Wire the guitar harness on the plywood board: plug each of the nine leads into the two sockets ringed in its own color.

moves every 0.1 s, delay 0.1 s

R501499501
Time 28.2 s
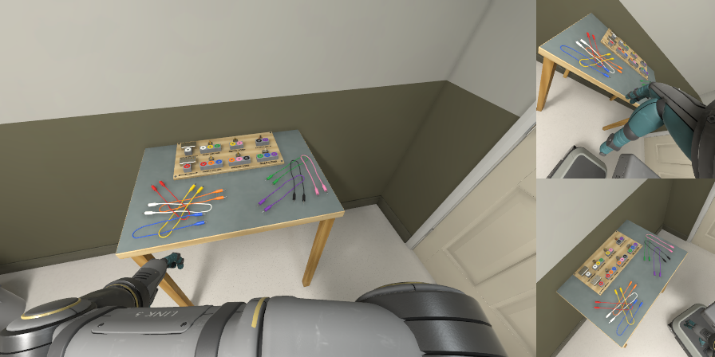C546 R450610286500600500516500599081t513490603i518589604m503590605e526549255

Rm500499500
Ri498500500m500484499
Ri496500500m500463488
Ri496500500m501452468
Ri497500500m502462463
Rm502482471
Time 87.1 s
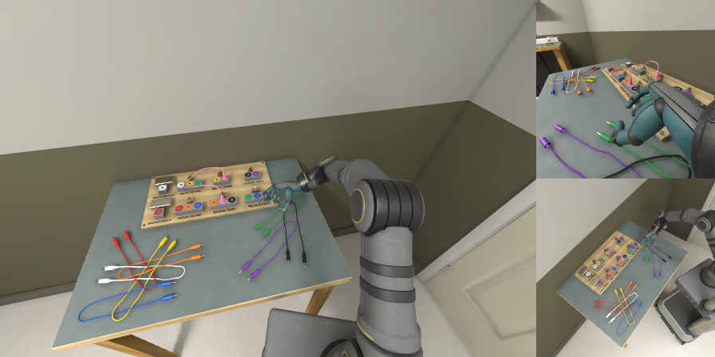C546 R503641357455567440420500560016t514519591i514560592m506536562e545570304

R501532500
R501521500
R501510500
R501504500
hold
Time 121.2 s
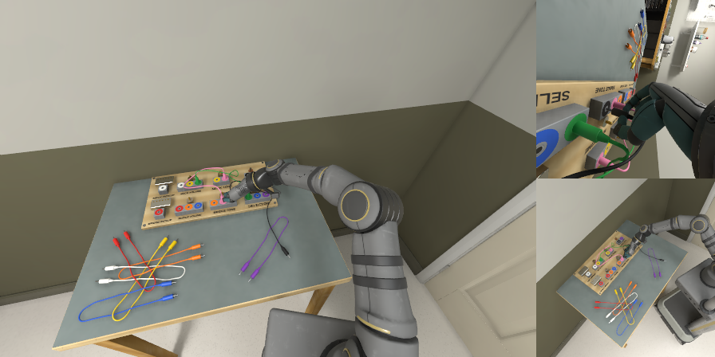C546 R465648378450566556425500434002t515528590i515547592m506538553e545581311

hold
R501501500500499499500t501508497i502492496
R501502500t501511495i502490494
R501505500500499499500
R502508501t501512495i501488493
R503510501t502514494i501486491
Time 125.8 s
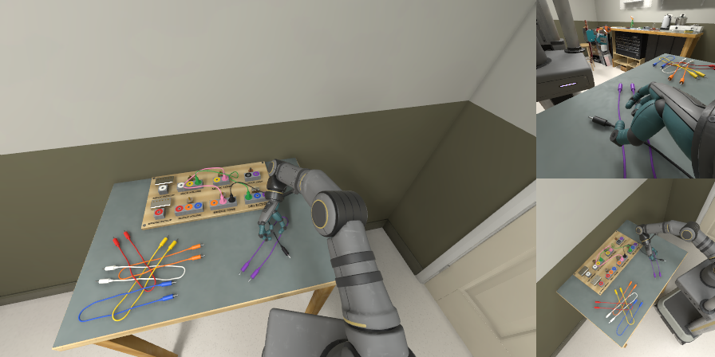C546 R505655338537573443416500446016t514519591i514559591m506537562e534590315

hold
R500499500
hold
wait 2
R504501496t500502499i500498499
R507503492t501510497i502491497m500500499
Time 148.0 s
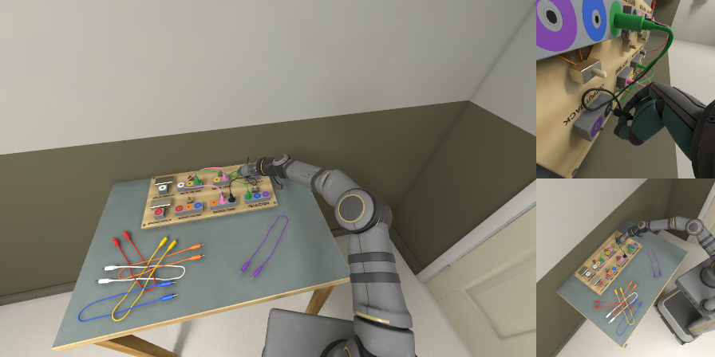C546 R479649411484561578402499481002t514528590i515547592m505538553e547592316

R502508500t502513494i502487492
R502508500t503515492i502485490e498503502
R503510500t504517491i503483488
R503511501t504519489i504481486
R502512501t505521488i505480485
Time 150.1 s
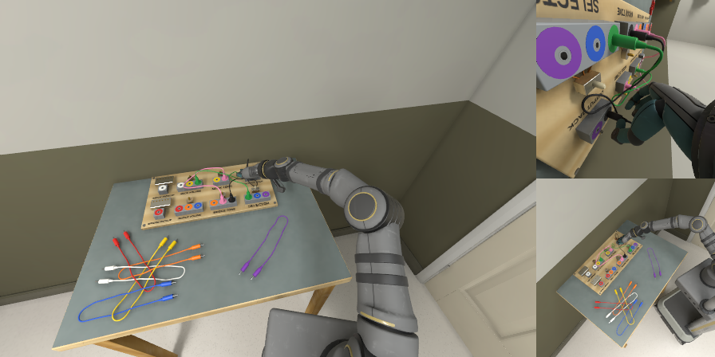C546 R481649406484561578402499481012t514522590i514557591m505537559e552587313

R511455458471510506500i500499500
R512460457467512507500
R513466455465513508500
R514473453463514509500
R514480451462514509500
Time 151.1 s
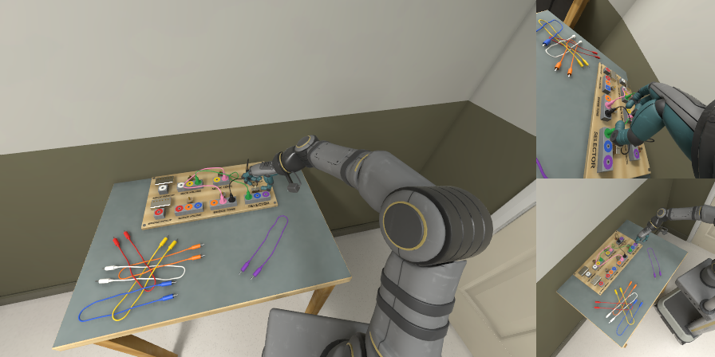C546 R491625362478598501407479530016t514519590i514559591m505537562e548556287

R514526446462514509500
R513535446463513509500
R511545449466512508500
R509551454470510507500
R506550463478507505500
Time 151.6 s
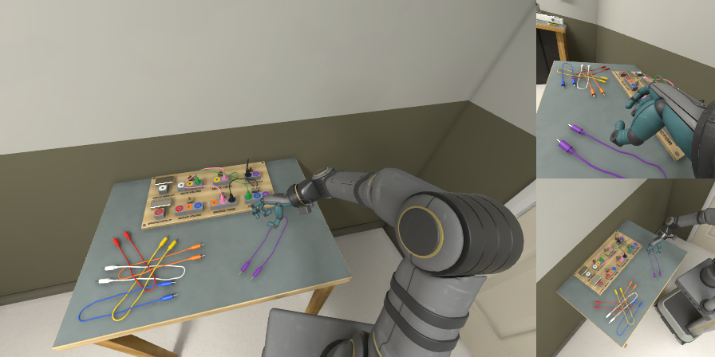C546 R495635339462583460418489556016t514519590i514559591m505537562e551555284

R504544472485505504500
R502533481e506513517
R501522488e502509511
R500511494
hold
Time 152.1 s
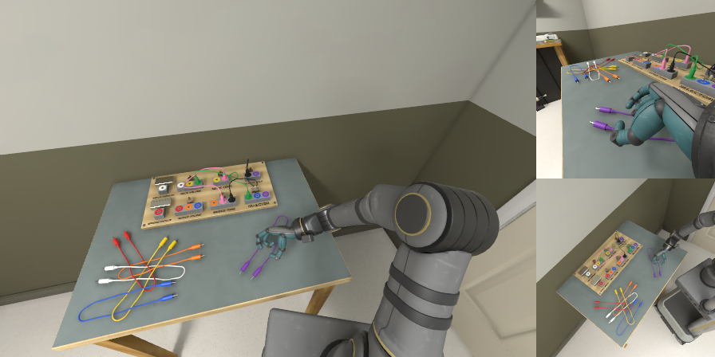C546 R497654324451567443424500565016t514519590i514559591m505537562e555561292

R501501500
hold
hold
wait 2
R498501496
R495504490t501506498i501494498m500500499
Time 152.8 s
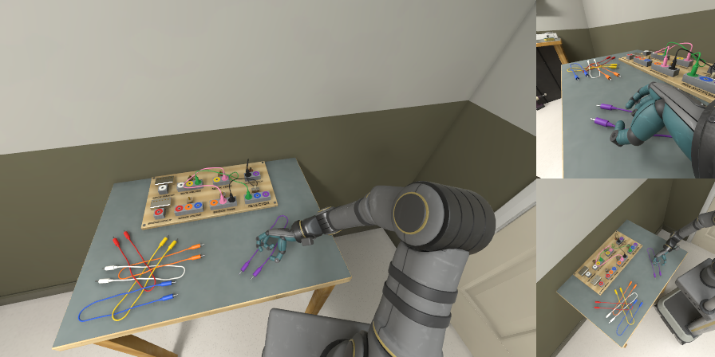C546 R497655323452567443424500565016t514519590i514559591m505537562e556562293

R491509482500499500500t500502500i500498500m500500501
R488513477t501505499i501495499m500500499
R489517478t501513495i502488495m500500498
R492518483t500499500i500499500m500501500
R496515490i499504502m500500501
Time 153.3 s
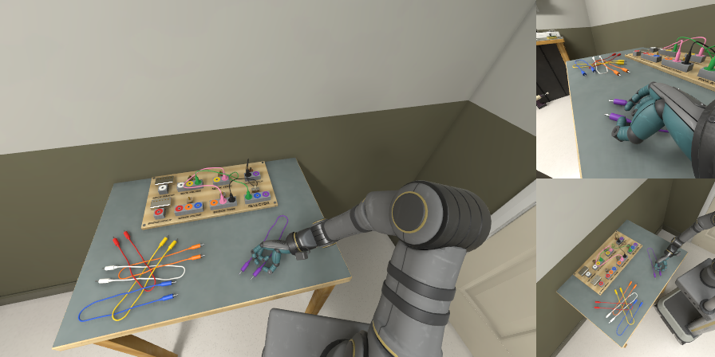C546 R492660315452567443423500564002t515528588i516550588m505537561e556563294

R498510496t499493503
R497505501
R496502503t500499501
R496501503m500500501
hold
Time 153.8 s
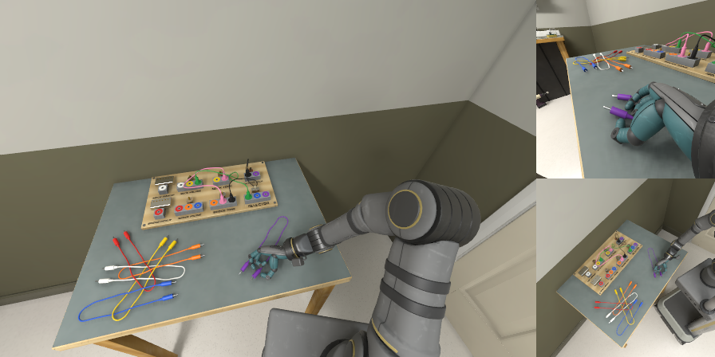C546 R491664314452567443423500564012t514522590i514556591m505536562e556565297

Rm500500501
hold
hold
Rt500505500i501496501
hold
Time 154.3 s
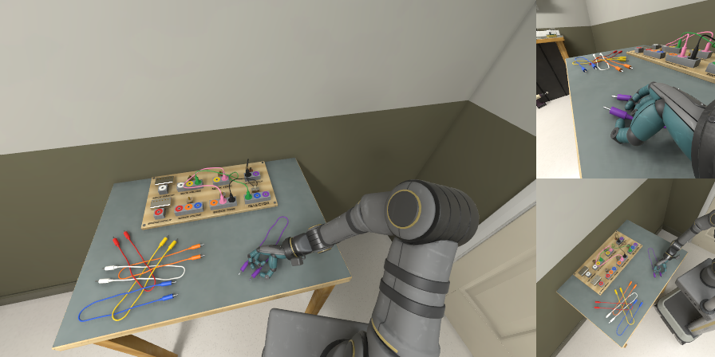C546 R490664315452567443423500564011t515522591i514556591m505536562e556566297

Ri501495500
Ri500495500
Rt499497500i500495500
Ri500495500
Ri500495500
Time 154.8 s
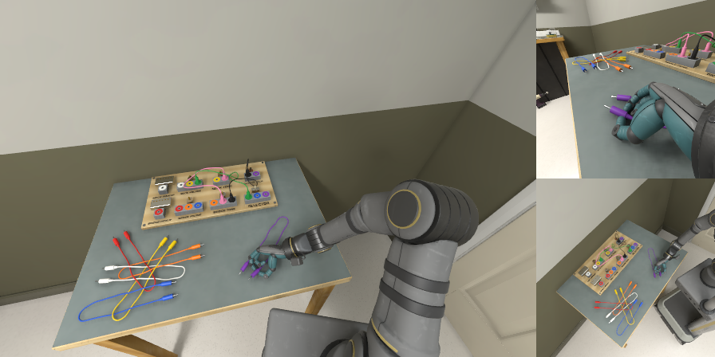C546 R490664315452567443423500564005t515525591i515549592m505536563e556566297

Ri500495500
Ri500495500
Rt500502500i501498499m500500499
Rt500508497i501495496m500500498
Rt501512496i502491494m500500497
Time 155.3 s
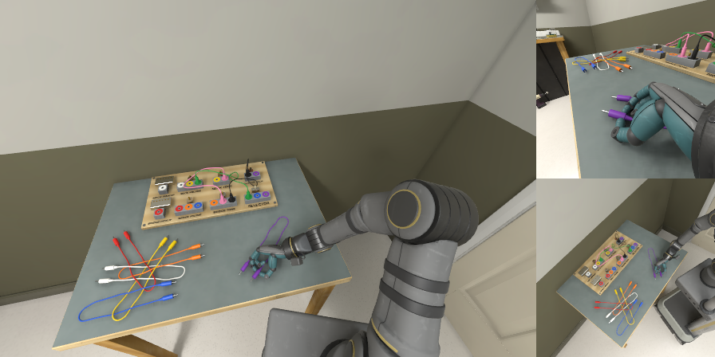C546 R490664315452567443423500564004t515524591i516545592m505536562e556566297

Rt500512495i502490494
Rt500508497i501493496m500500497
R501499500t500509496i502492495
R501496500t500511496i502490495m500500497
R501492500t500509496i502491495
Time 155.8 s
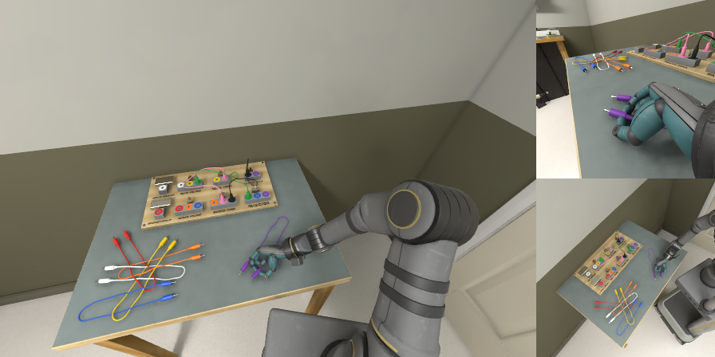C546 R490664315452567443423500564002t515526590i516545591m505537559e556566297

R501487500t500506498i501494497m500500497
R500483500i501494497
R500479500m500500497
R500481501
Rm500500498
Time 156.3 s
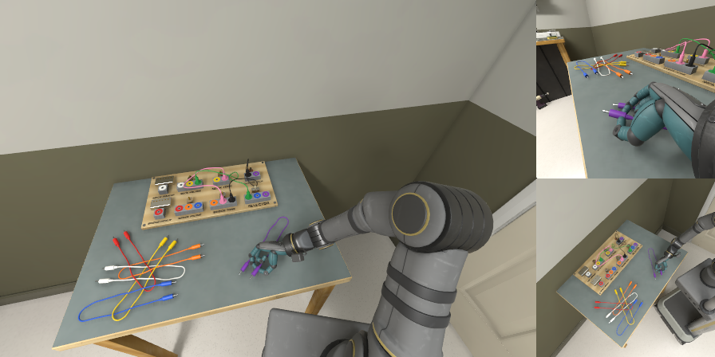C546 R490658314452567443423500564002t515526591i516545592m506537556e555561292

R501495500
hold
Rm500501499
hold
R500496504501499499500
R501489509502497497500
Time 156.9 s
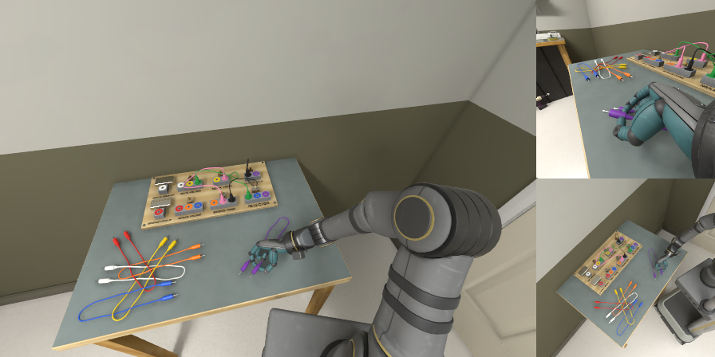C546 R490655314452567443423500564003t514526591i516545592m506538553e554559290

R501477521505494492500
R501463535509490487500
R501455547515486481500
R501455553521484478500
R502461555527484477500t501507497
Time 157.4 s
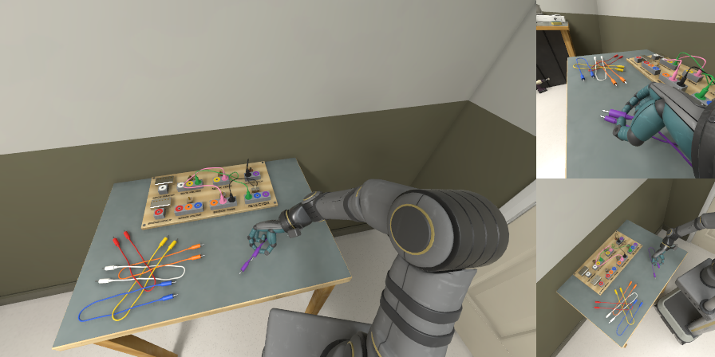C546 R491645325469578446417505555003t514526591i516545592m506538553e548555284

R502469555531485478500
R502478553534486480500t501508497i502492496
R503485551536487483500t501509496i502491495
R503491549538487487500t501510496i502490494
R504496547539487491500t501511495i500489493
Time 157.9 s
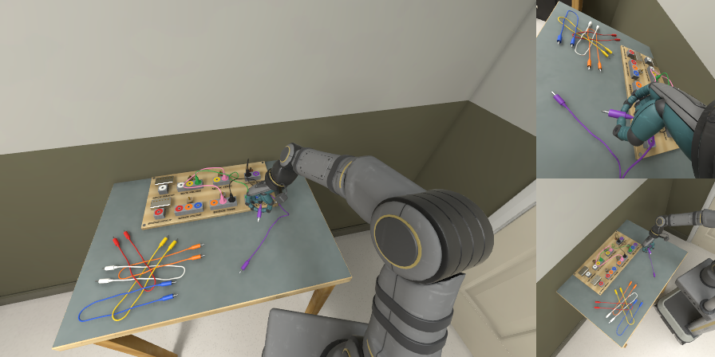C546 R493633350508599485409513540003t514526591i518545593m506538553e542554282

R505502544538488494500t502512494
R505506541536489496500
R505509537533489498500
R506513534530490500500
R507516530527490501500
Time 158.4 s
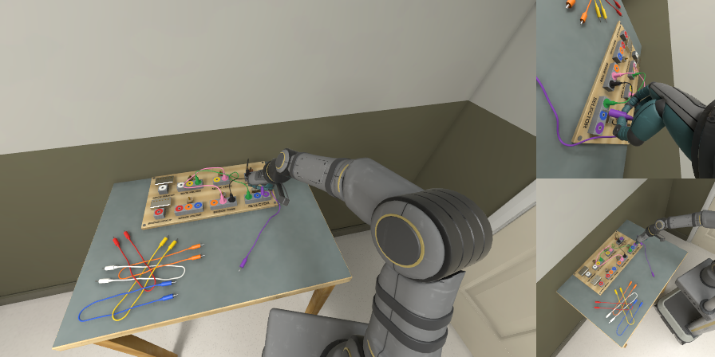C546 R495632370515592537404505529003t515526591i516545592m506538553e543554284

R506518526524491502500
R505518522520492503500
R503520516515495503500
R502519510509497502500
R501518505t501510496i502490494
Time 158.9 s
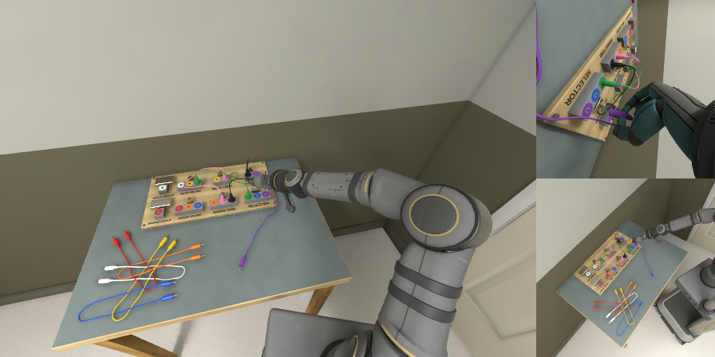C546 R496640384506571570401494514003t515526591i516545592m506538553e563568296

R501513502t501507497i501493496
Rt501506498i501494497
hold
hold
hold
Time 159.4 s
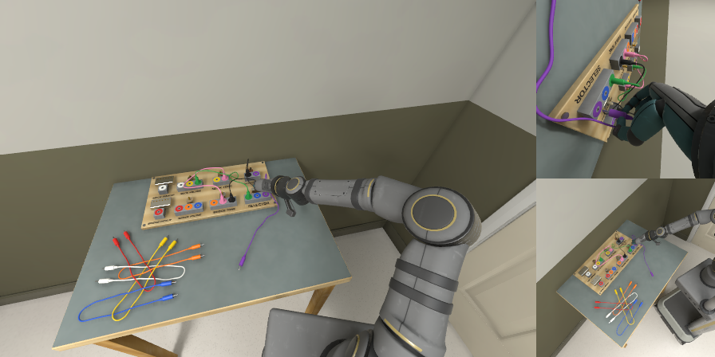C546 R496645385505568573401493513003t515526591i516545593m506538553e567574300

hold
hold
R501502500502500501500
R501503500504501502500
R501504500504501502500
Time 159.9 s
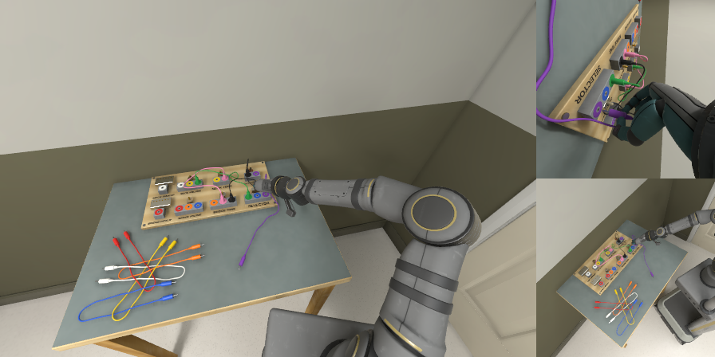C546 R497645385505568573401493512003t515526591i516545593m506538553e568574300

R501503500
R500503500
R500503500
R500503500
R501503500
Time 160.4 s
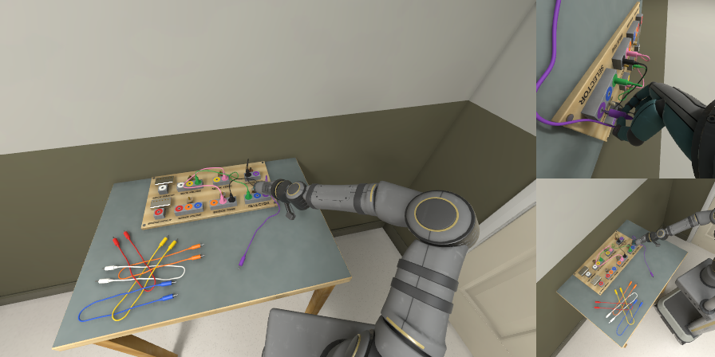C546 R496647385504565576401491513003t515526591i516545593m506538553e571578301

hold
hold
hold
R500501500500499499500t501509496i502491494
R500502500500498498500t502513493i503487491
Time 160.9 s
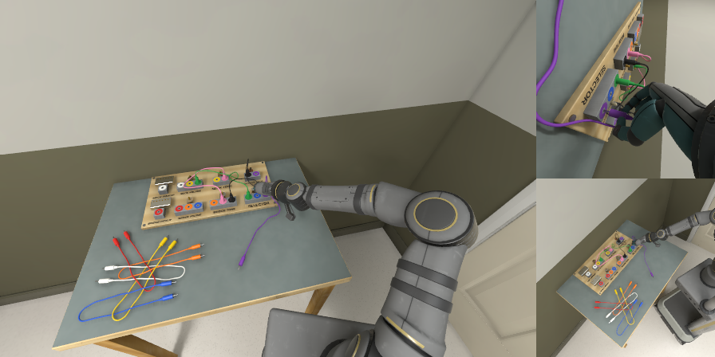C546 R497648385504565576401491513003t515526591i516545593m506538553e571579302

R500505500t502517491i504485488
R501507501t503519490i504483487
R502510501t503521488i504482485
R502511501t504523487i505480484
R502512500t504523486i505479483
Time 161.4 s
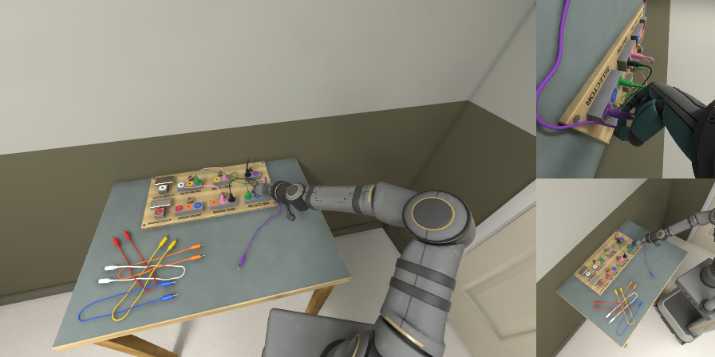C546 R496649385504565576401493511002t514526590i516545592m506538553e571579302

R502512500
R503512501
hold
R502504501
R502501501
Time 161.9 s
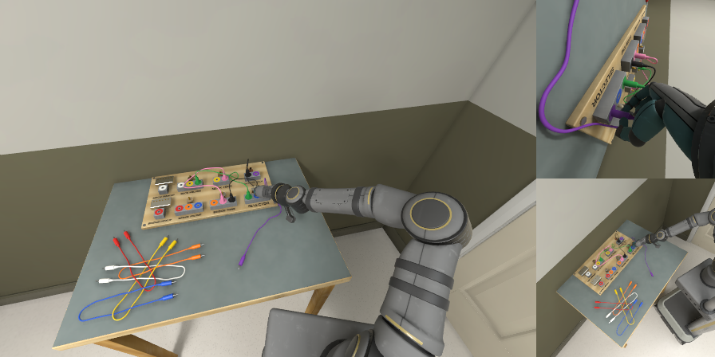C546 R496651385504565576401493511001t511528590i516545592m506538553e571581304

hold
R502501501
hold
hold
R502500501t503512494i503488492
R502499500t499500500i500499500
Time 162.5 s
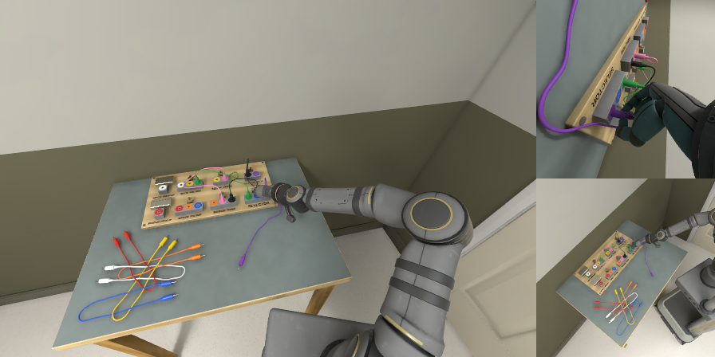C546 R497651385504565576401493511001t512527590i516545592m506538553e571581303

R502496495t500499500i500501500
R501492489499500500500t500498500i500501500
R499482480495500501500t500498499i500501499
R497474472489501502500t500497499i500502499
R495472468479501503500t500492501i499511499m500499503
